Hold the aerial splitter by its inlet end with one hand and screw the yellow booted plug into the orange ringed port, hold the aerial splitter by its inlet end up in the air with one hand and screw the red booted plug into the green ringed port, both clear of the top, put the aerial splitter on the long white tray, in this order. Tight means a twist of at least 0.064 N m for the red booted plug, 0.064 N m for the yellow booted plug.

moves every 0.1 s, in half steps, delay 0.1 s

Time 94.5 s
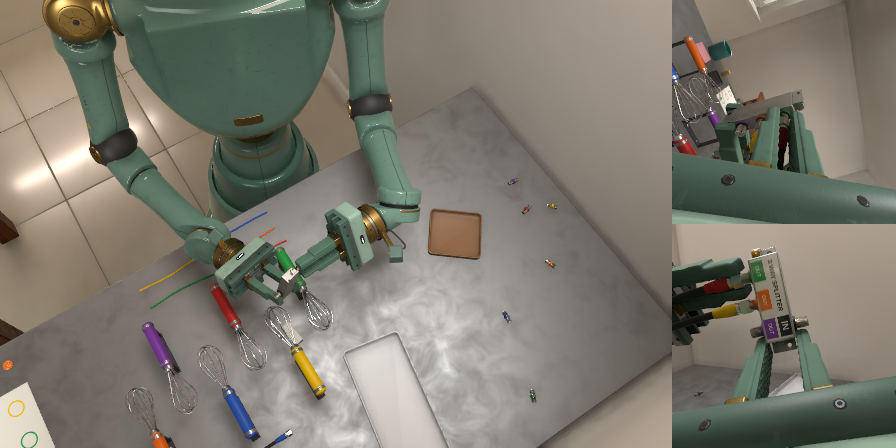C566 R474775340574470440434481427025e384786425 L481760346420492440475414544011e515787447

L499496504437484434500
L499496504423480420500e469506514
L497496503422480417500
L496496505420480417500
L496498505422480417500e462508528
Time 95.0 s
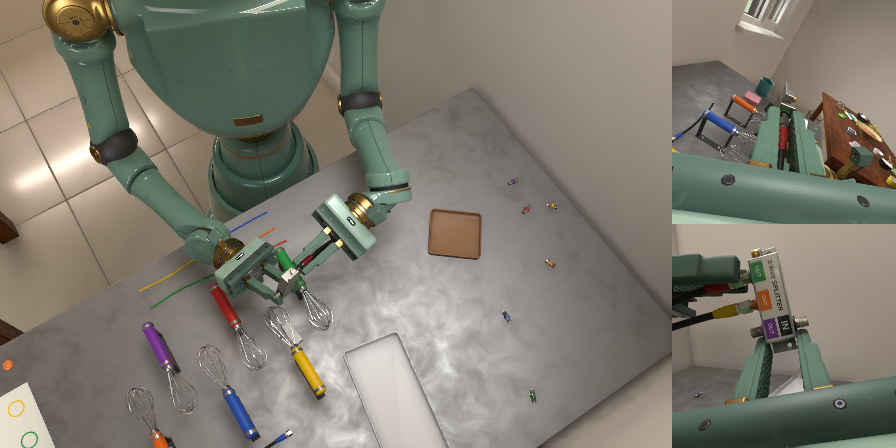C566 R474775340574469440434481427025e384786425 L480759347431502428428489569011e508788451

L496498505424480418500
L494498504422480417500
L494500504422482417500e511506538
L496500505433484428510
L500500504485498484506
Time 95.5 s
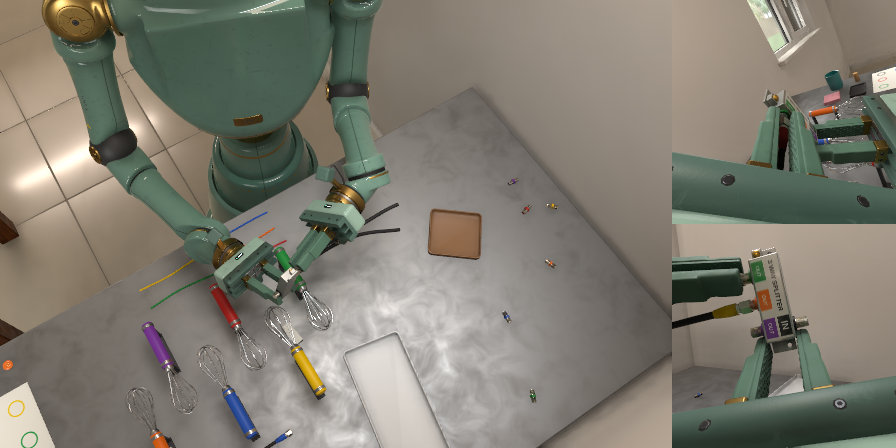C566 R474775340574470440434481427025e383786425 L480759347446495416444576531021e505790460

L503500503543514546500
L503498499573520579500e515496465
L503498497581522586500
L503498497581522586500e529492462
L505500498581522586500
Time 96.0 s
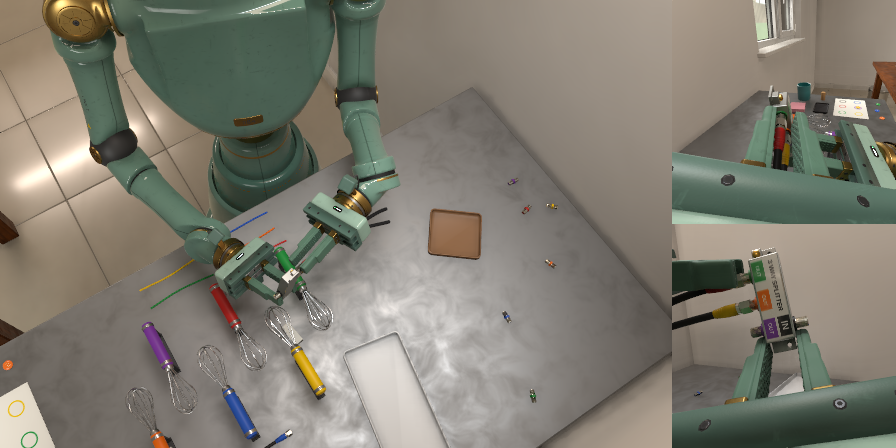C566 R474775340574470440434481427025e383787425 L480759347434502425425506566017e510789453

L503500497579522585500
L501500496579522585500e530490477
L499502497579522585500
L501502498573520579491
L502502501543512546500
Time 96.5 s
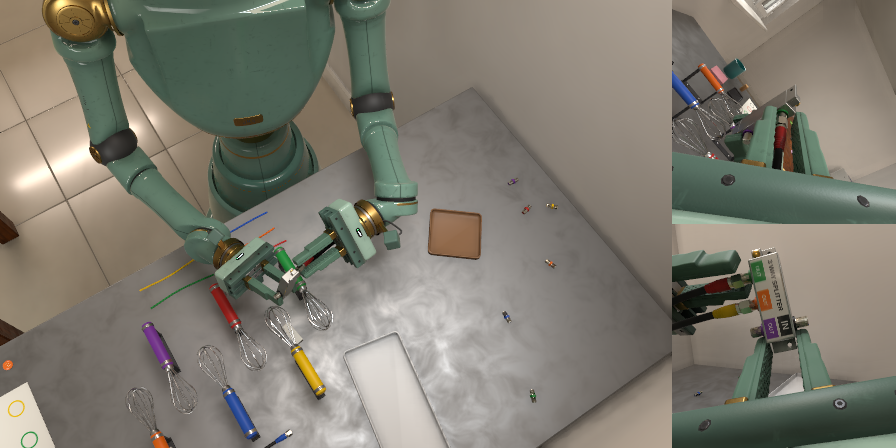C566 R474775340574470440434481427025e383786425 L481760346421493439470417548012e517786448

L499498502506502507500
L499496504466490464500e486504503
L497494503437482434500
L499496504424480418500
L499496504422480417500e470508519
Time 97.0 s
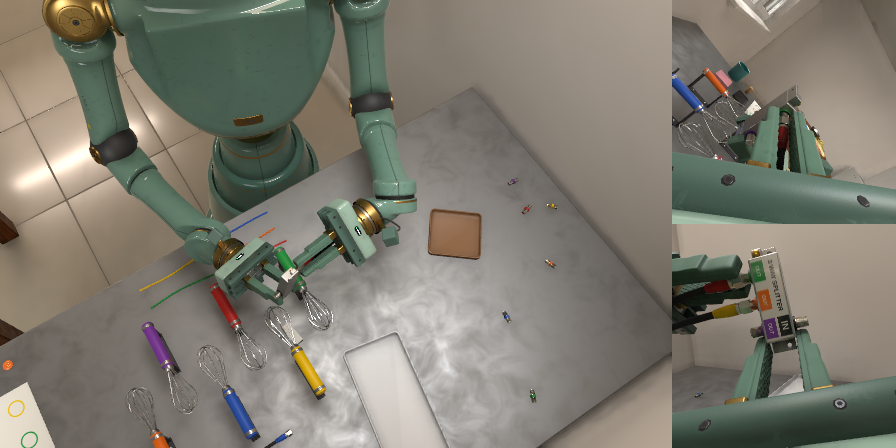C566 R474775340574469441434481427025e384786424 L480759346425500434443450565012e515787449

L499496504422480417500
L496496505422480417500
L494498504422482417500e465508532
L494498504422482417500
L494500504422482417500
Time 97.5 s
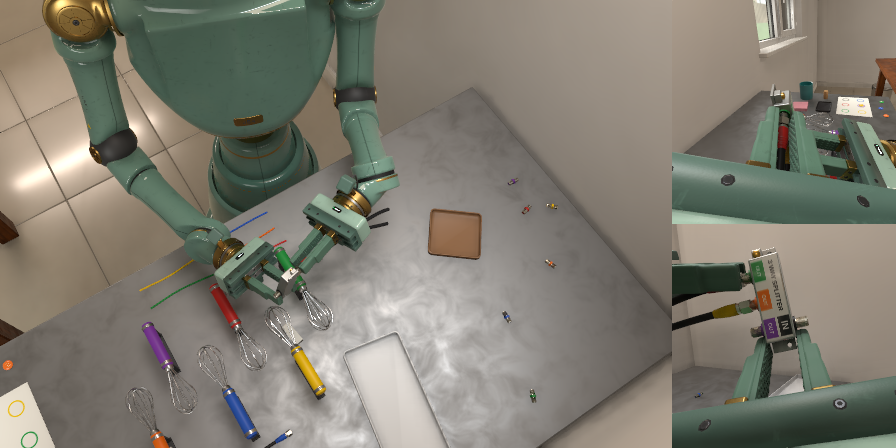C566 R474775340574469440434482427025e383787425 L480759347440500420429548552012e506789457

L496500505433484428510e493504531
L499500504485496484505
L503498503543512546500
L504498500572520580500e516496468
L505498498579522585500
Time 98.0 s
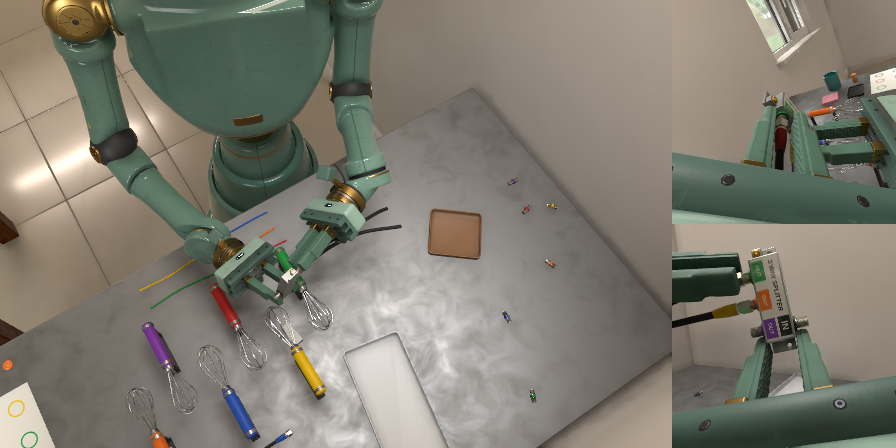C566 R474775340574470440434481428025e384787425 L480759347440499420429546553017e506790457

L503500497581522586500e531492463
L503500499581522586500
L501500498581522586500e532490471
L501500496579522585500
L501500496579522585500
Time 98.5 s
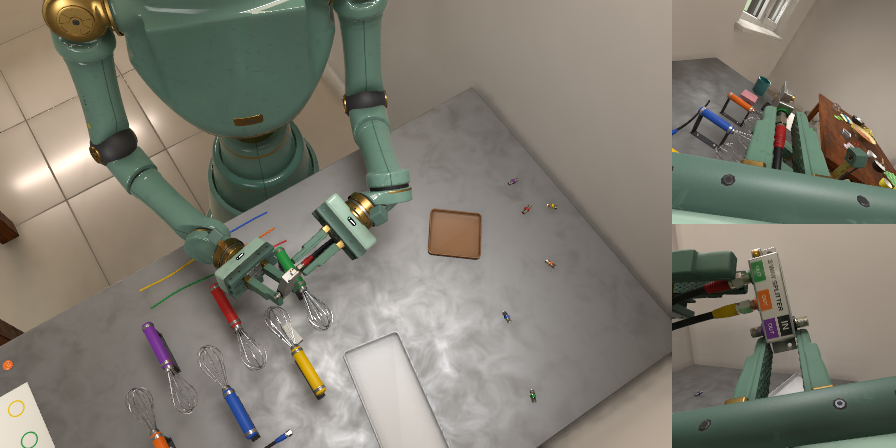C566 R474775340574470440434481427025e383786425 L480759346425499434446445564017e514787449

L503502499573520579491e520494486
L502502501545512547500
L500500500506502507500
L497496501465492463500
L499496504437484434500
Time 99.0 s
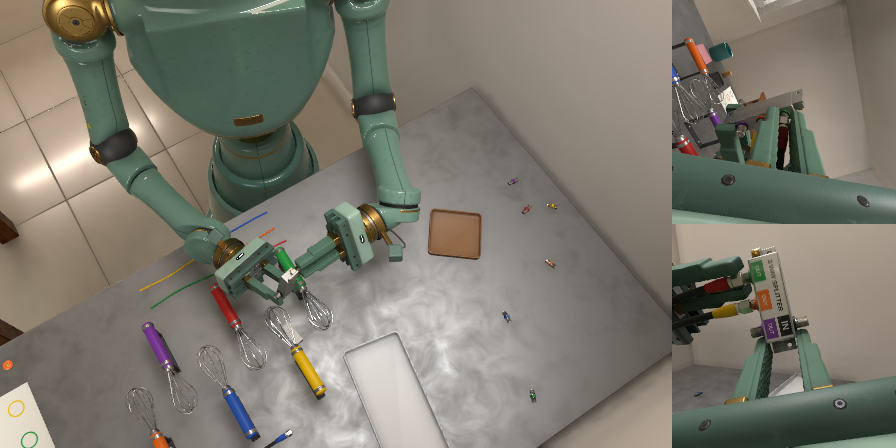C566 R474775340574470440434481427025e384786425 L481760346421494439467420551012e516787448

L499496504423480420500e471508515
L496496505420478417500
L496496505422480417500
L496496505422480417500
L497498503422480417500e463506531
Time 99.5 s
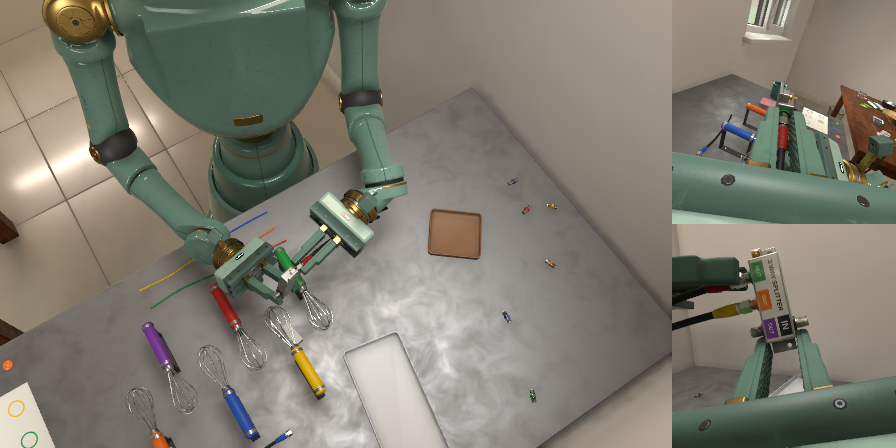C566 R474775340574469441434481427025e383787424 L480759347434502425425508566012e509789453

L494500504423480416500
L494500504424482418500e479506535
L494500504428482424500
L497500503454488451500
L497500503482498480500
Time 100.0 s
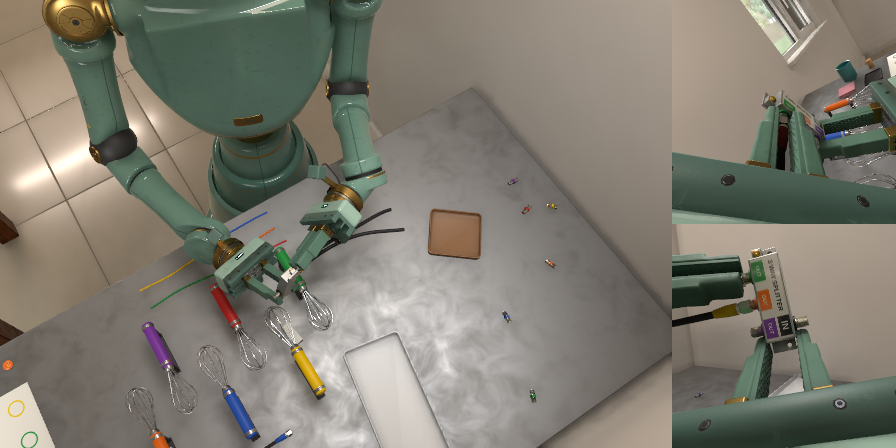C566 R474775340574469440434482427025e383786425 L480760347448493415450583524012e503790461

hold
hold
L501496503532510535510
L503496503564518569505e502496473
L504496500579522585500
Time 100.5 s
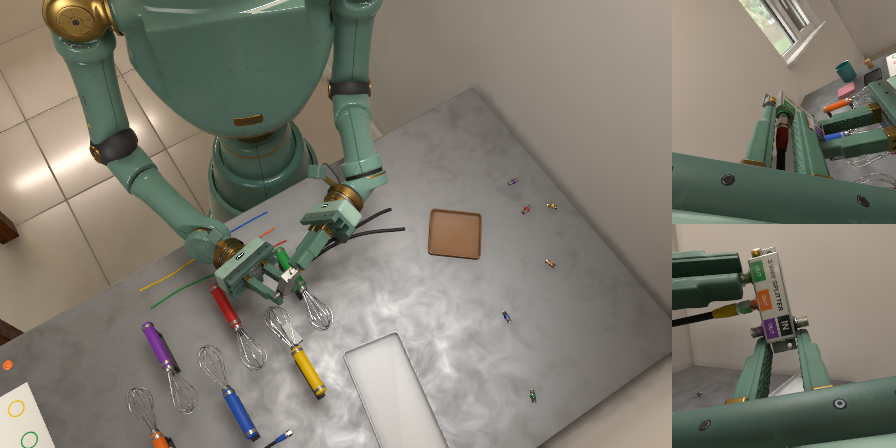C566 R474775340574470440434481428025e384787425 L480759348443497418436564542017e504790459

L503498497581522586500
L503500497581522586500e533492463
L504500500581522586500
L503500497581522586500
L501500496579522585500e531492475
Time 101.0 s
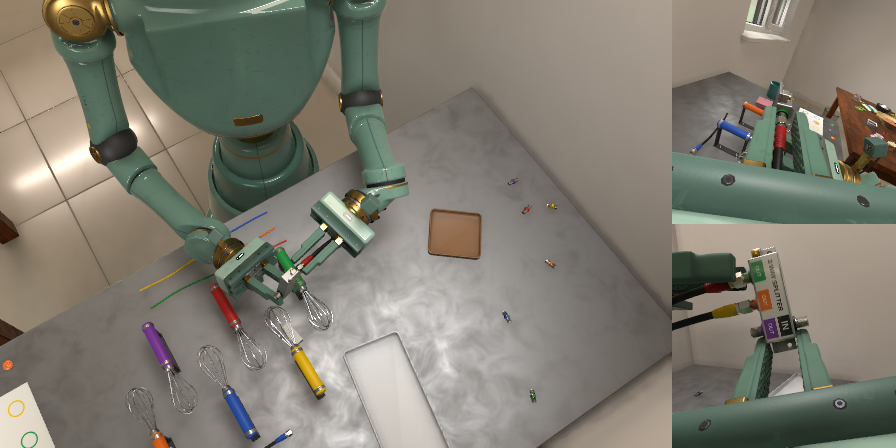C566 R474775340574470440434481427025e383786425 L481759347427501432436464568017e513788450

L501502496579522585500
L501502498573520579491
L500500500543512546500
L499498502507502509500
L499496504466490464500e483502504
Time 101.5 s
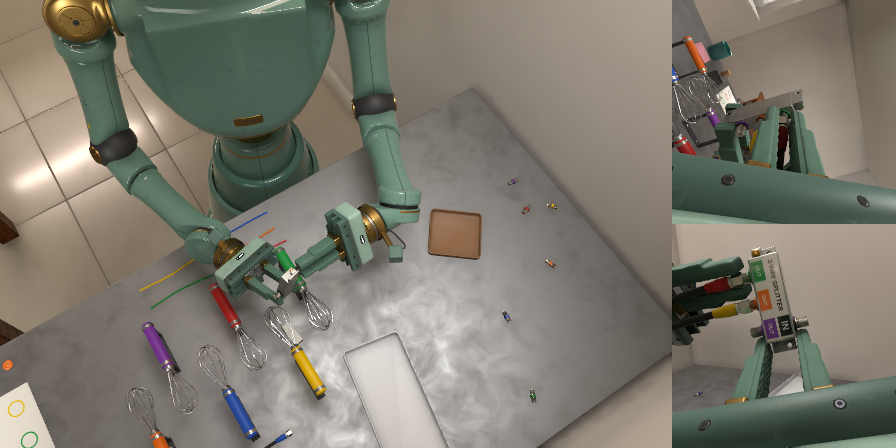C566 R474775340574470440434481427025e383787424 L481760346420492440476414545012e517787448

L499496504437482434500
L497496503424480418500
L497496503422480417500e468508518
L497496503422480417500
L497498503422480417500
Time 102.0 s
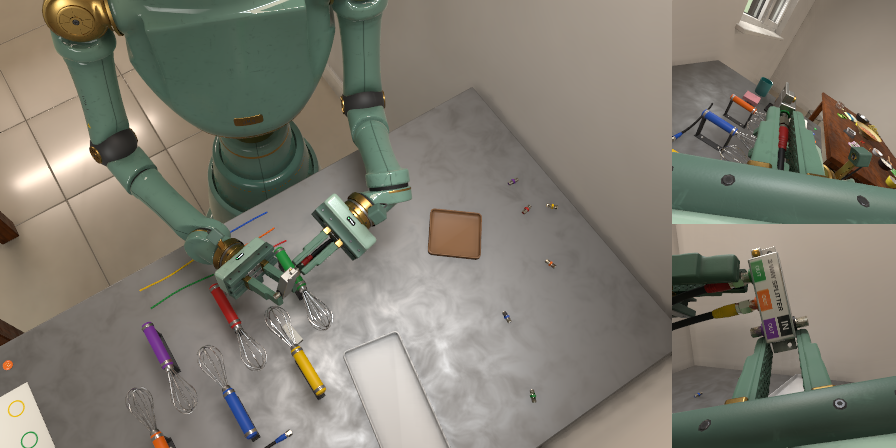C566 R474775340574469440434481427025e384786425 L480759347431502428428488568011e509788452

L496498505422480417500e465508532
L496500505422480417500
L494500504422480417500
L495500502433484428506e491504529
L499500504487498484500
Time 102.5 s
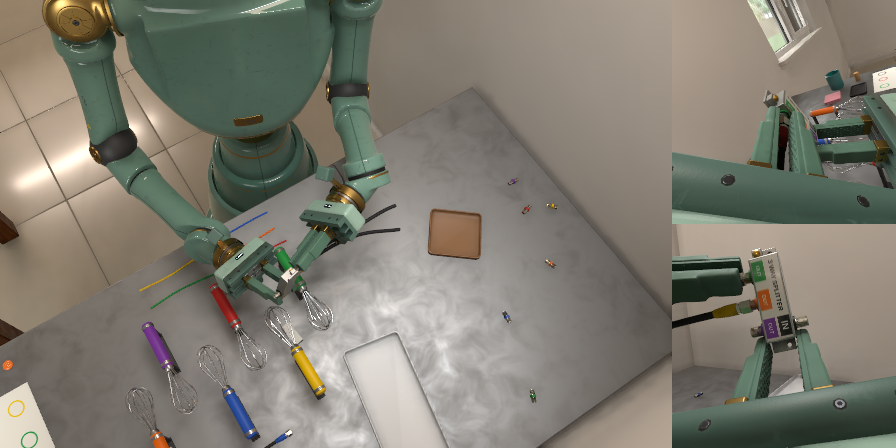C566 R474775340574469440434481427025e383787425 L480759347446495416443576531013e503790460

L501498503543514546500
L504498500573520579500e517494466
L505498498579522585500
L503498497581522586500e531492463
L503500499581522586500
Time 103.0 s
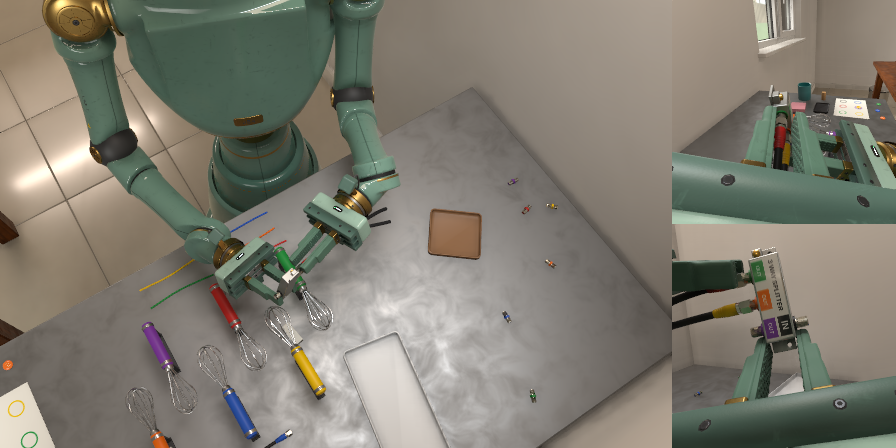C566 R474775340574470440434481427025e384786425 L480759347434502425425506566017e508789453

L503500497579522585500
L501502496579522587500e531492475
L501502496579522585500
L501502498573520579491
L500500500545512547500e509496493
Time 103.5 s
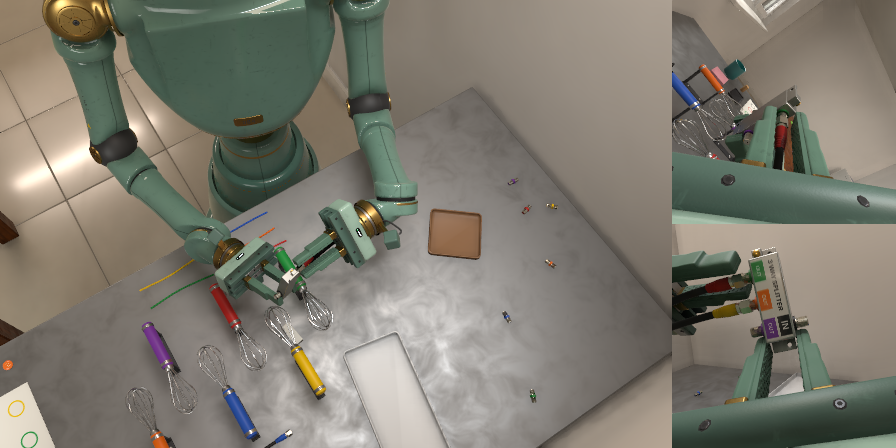C566 R474775340574470440434481427025e383787425 L481760346421493439470418548012e516787448

L499498502506502507500
L499496504466492464500
L499496504437484434500
L499496504423480420500e471506515
L499496504422480417500
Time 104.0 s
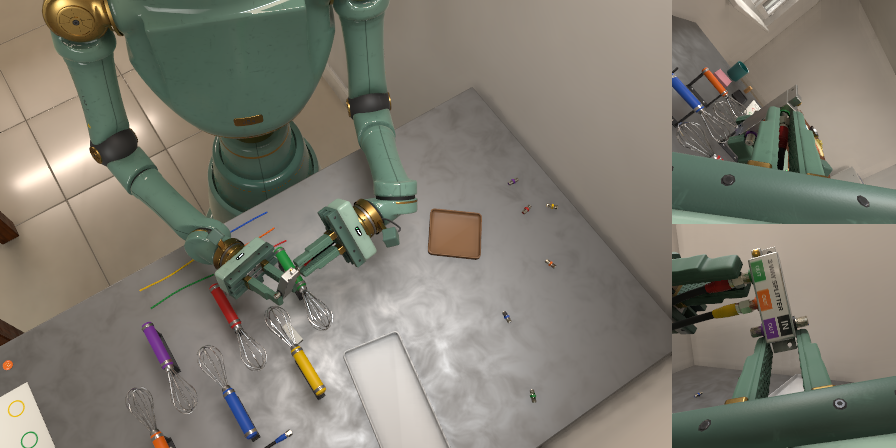C566 R474775340574469440434481427025e384786425 L481759346425499434443450565011e512787449

L496496505422480417500
L496496505422480417500e462508528
L496498505422480417500
L494498504422480417500
L494500504422482417500e479506535
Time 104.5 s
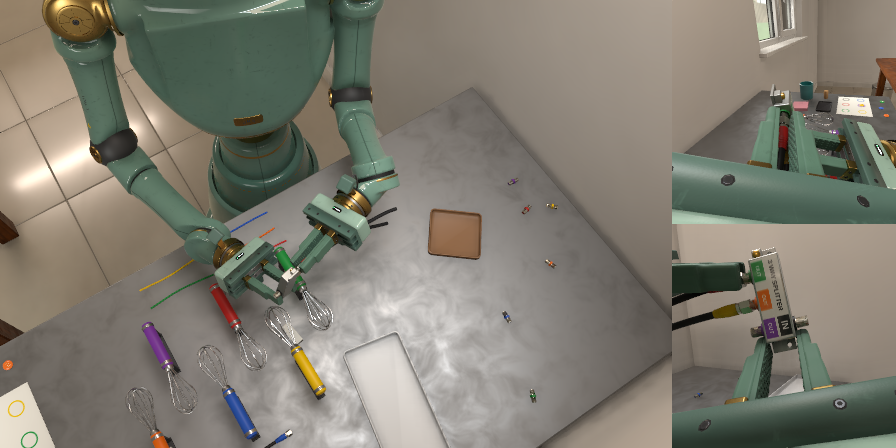C566 R474775340574469440434481427025e384786425 L480759347441500419429548552011e504789457

L496500505433484428507
L499500504486498486500
L503498503543512546500e509498482
L504498500572520580500
L503498497579522585500
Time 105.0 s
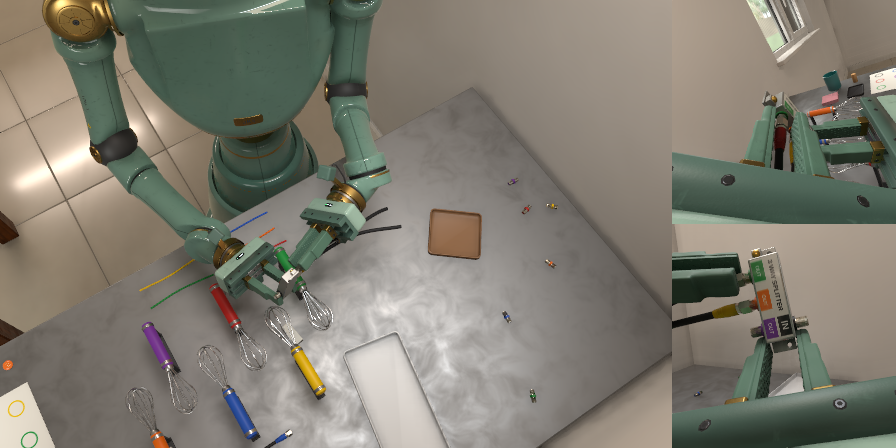C566 R474775340574470440434481427025e384787425 L480759347441499420429546553018e503789457

L503500497581524586500e534492461
L505500498581522586500
L503500497579522585500
L501500496579522585500e533492476
L501500498579522585500
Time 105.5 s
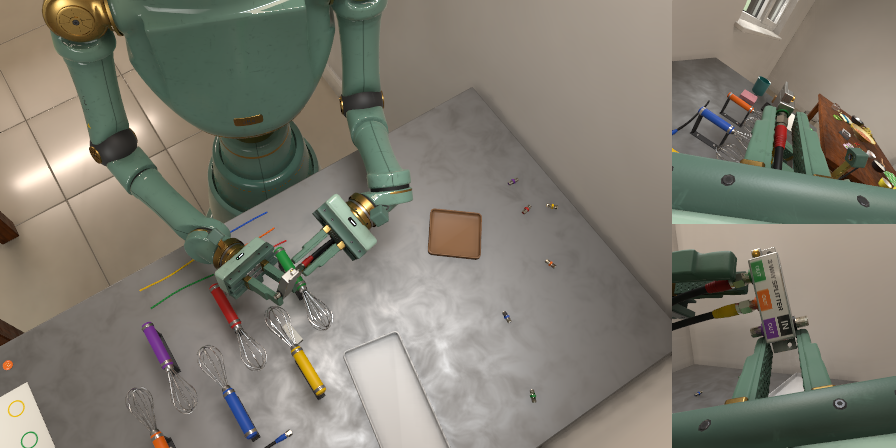C566 R474775340574470440434481427025e383786425 L481759346424498435446445564018e512787449

L501502498573520579490
L500502500545512547500
L499500502506502507500
L499496502465490463500e486502503
L499496502437482434500
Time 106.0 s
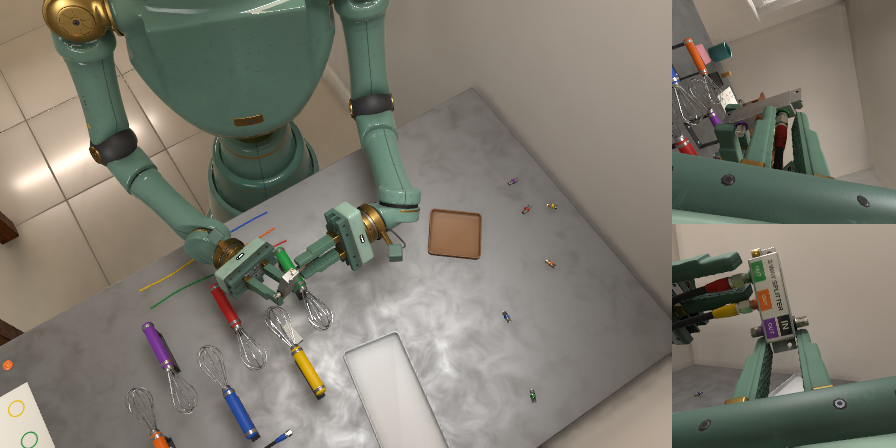C566 R474775340574470440434481427025e383786424 L481760346421494439467421551011e515787448

L497496503426480419500
L496496505423480416500e465508519
L496496505422480417500
L496498505423480420500
L497498503422480417500e465506532
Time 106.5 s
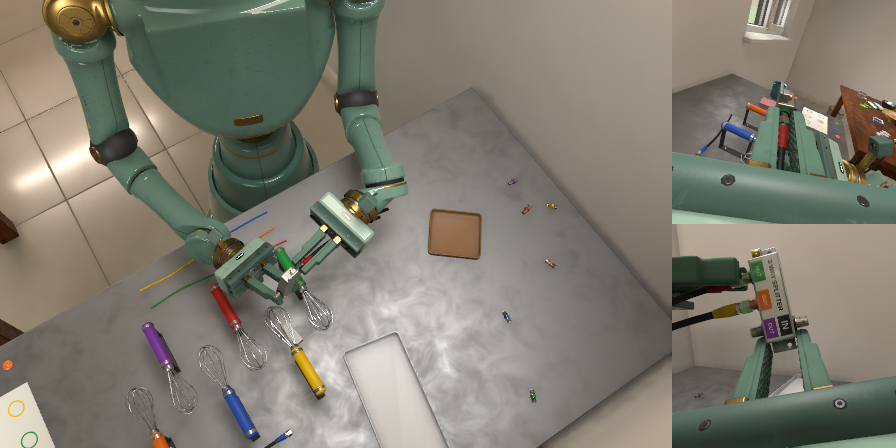C566 R474775340574469441434481427025e383786424 L480759347434502425425509566011e506789453

L497498503422480417500
L495500502423480416500e497506535
L494502504427482421500
L496500505453490448500e524504522
hold
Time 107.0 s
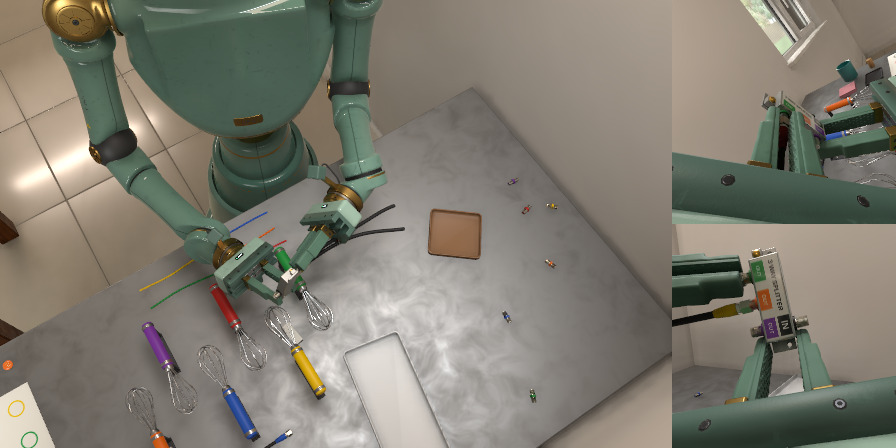C566 R474775340574469440434481427025e383786425 L480760347447493415450583524011e505790461

hold
L497500501
L497500501506504507507
L501498503532510535500
L503496503560518567500
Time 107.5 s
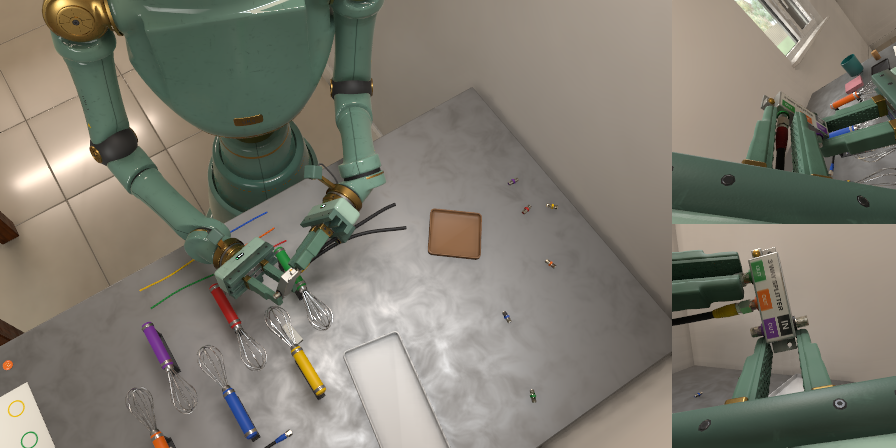C566 R474775340574470440434481428025e384786425 L480759347446495416444577531018e506790461

L504496500576522582500e513494464
L503498497581522586500
L503498497581522586500
L505500498579522585500e535492468
L503500497579522585500
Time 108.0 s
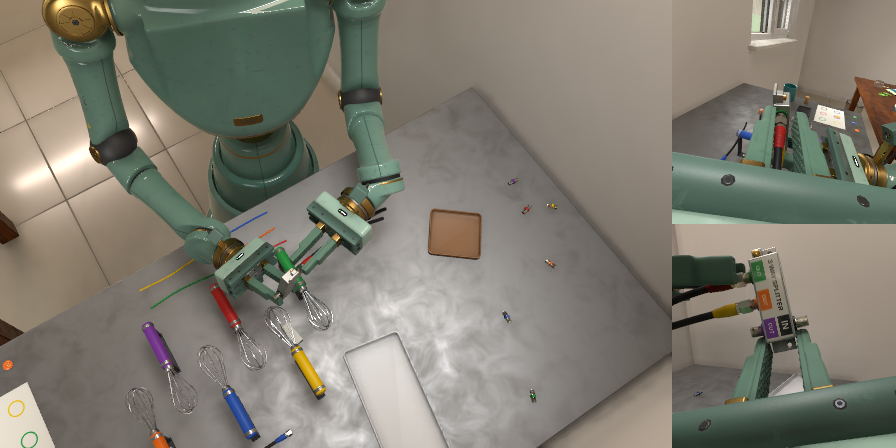C566 R474775340574470440434481427025e383786425 L481759347430502428429485569018e512788452

L501502496581522586500
L501502498579522585500e524492481
L501502498573520579490
L500500500545512547500
L499498502506502507500
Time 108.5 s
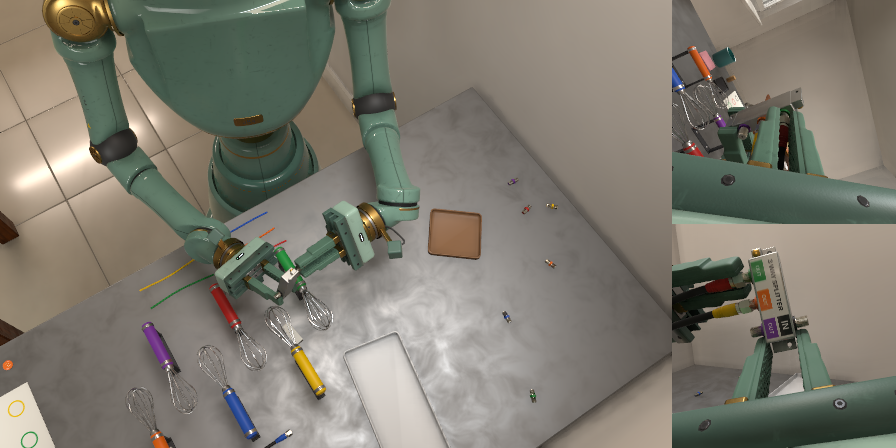C566 R474775340574470440434481427025e383786425 L481760346420492440477413543011e518786448

L499496504465492463500
L499496504437484434500e479506509
L497496503425480421500
L497496503422480417500
L497496503422480417500
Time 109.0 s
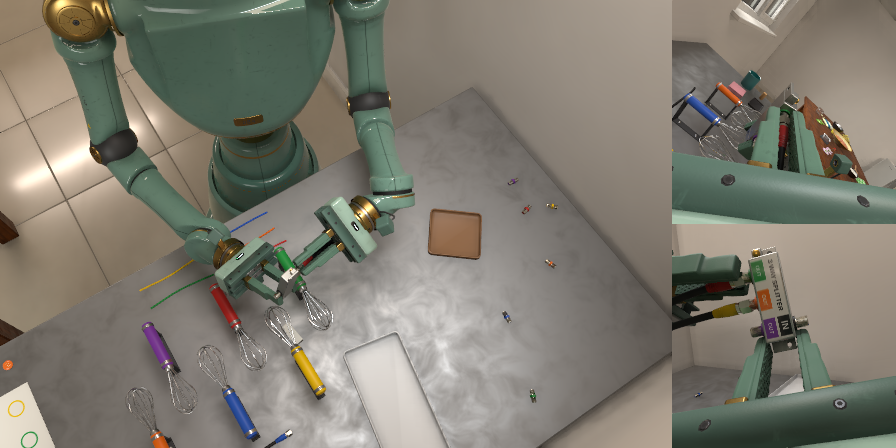C566 R474775340574469440434481427025e384786424 L480759346428502431434469568011e513788450

L496496505422480417500e462508528
L496498505422480417500
L494498504422482417500e468506535
L494500504422482417500
L496500505433484428510
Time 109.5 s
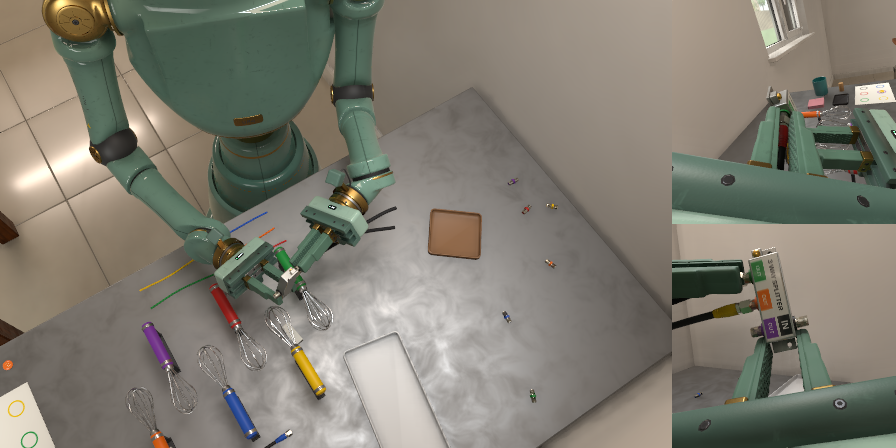C566 R474775340574469440434481427025e384786425 L480759347444498417436564542011e505790459

L499500504485498484507e499502508
L504500501542512548500
L504498500572520580500
L503498499579522585500e525494462
L503498499579522585500
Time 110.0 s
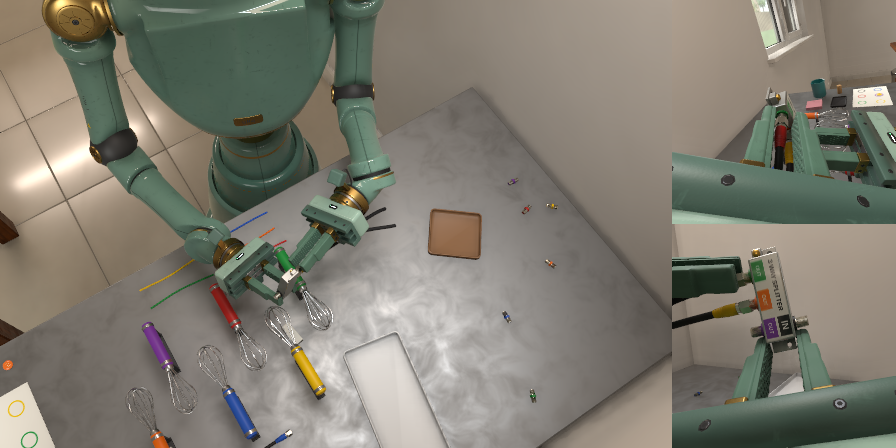C566 R474775340574470440434481427025e384786425 L480759347437501422425527561018e507789455

L503500497581522586500
L503500497581524586500e535490468
L501500496579522585500
L501502498579522585500
L501502498573520579490
